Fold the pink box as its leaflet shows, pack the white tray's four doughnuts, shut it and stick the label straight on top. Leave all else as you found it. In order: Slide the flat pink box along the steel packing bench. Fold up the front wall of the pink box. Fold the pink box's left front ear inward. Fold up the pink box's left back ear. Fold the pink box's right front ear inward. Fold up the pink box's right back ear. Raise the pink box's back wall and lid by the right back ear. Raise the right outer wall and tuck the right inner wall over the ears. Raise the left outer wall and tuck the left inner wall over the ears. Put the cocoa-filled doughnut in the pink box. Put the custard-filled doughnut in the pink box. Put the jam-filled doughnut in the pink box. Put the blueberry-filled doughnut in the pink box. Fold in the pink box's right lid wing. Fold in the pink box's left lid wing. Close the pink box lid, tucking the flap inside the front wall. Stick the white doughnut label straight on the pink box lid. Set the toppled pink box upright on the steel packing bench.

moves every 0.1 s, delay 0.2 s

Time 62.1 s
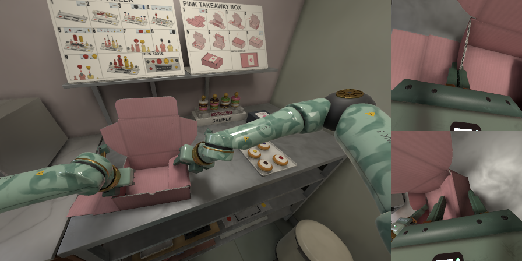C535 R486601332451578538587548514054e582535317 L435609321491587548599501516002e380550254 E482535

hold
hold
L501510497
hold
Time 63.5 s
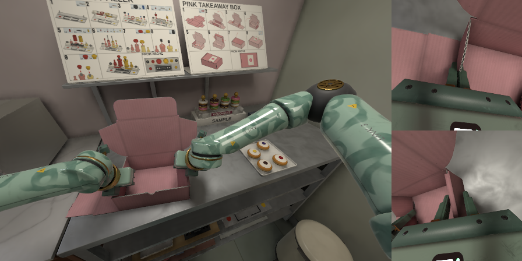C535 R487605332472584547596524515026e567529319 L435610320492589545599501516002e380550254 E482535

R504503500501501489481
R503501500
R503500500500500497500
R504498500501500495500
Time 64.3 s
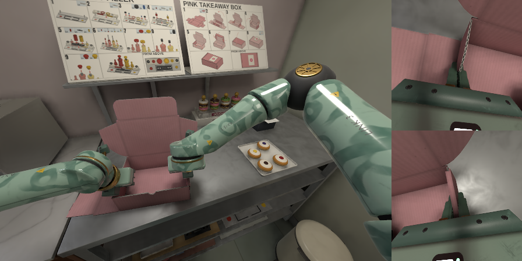C535 R490606332494586550599497516009e554522318 L435610320493589545599499516002e380550254 E482535

R504500502
hold
R503500502
hold
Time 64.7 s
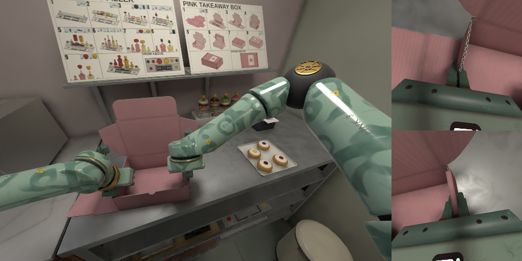C535 R490605332494586550599497516009e554521318 L435610320493589545599499516002e380550254 E482535

hold
R503504502
R503509502
R503513502500502497500
R502516502500502496504
R503521502
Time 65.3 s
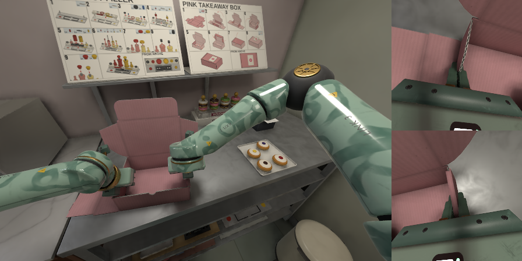C535 R489607333493586550599498517009e554523318 L435610320492589545599501516002e380550255 E482535

R501516503
R501516502
R501518503
R501517503502501498500
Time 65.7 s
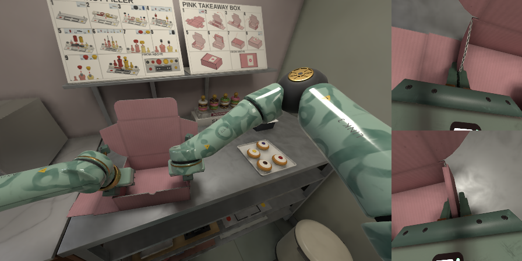C535 R490611332495588548599497516013e553525319 L435610321492589545599501516002e380550255 E482535

hold
hold
R500516505
R500517505
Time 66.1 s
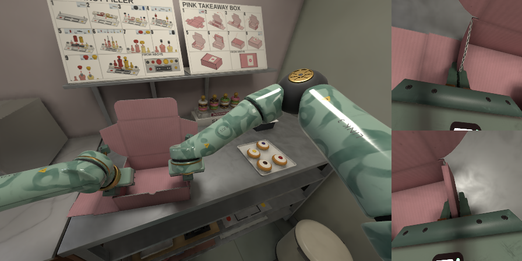C535 R490611332495588546599497516013e553525319 L435610321492589545599501516002e380550255 E482535

hold
hold
hold
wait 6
R501506504
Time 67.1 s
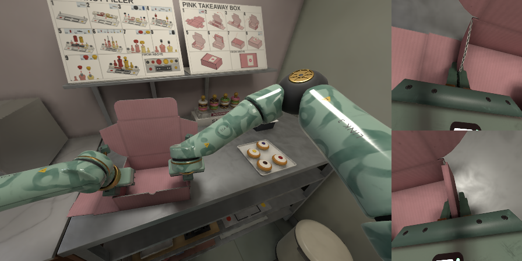C535 R490611332495589546599497517013e553525319 L435610321492589545599501516002e380550255 E482535

R501497502506502498500
R500496502
R500499501505501499493
R500500501503501499500
hold
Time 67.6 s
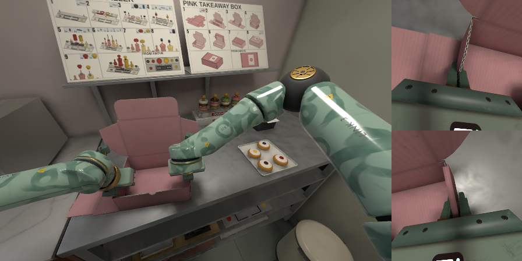C535 R490609331496587549599496516012e553523318 L435610320492589545599501516002e380550254 E482535

hold
hold
R502502502502502497497
R502503502
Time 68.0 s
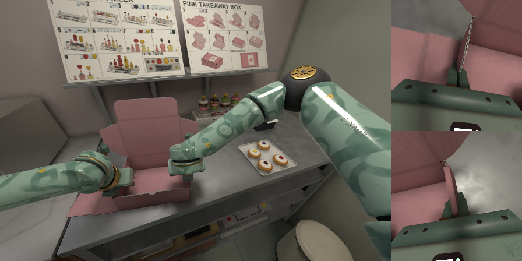C535 R490609331494587548599497516009e554524318 L435610320492589545599500516002e380550254 E482535

R502505502
R502507502
R502509502
R502512502
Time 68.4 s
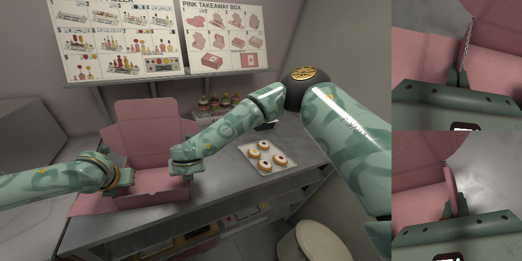C535 R490609332494587548599498516009e554524319 L435610320492589545599501516002e380550254 E482535

hold
hold
R502514502502502496504
R502515502
R502518502
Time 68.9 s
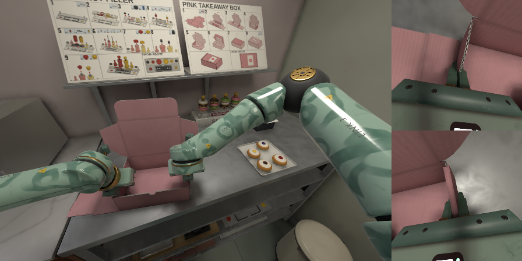C535 R490609332494587549599498516009e554524319 L435610320492589545599501516002e380550255 E482535

R501517502
R501517503
hold
hold
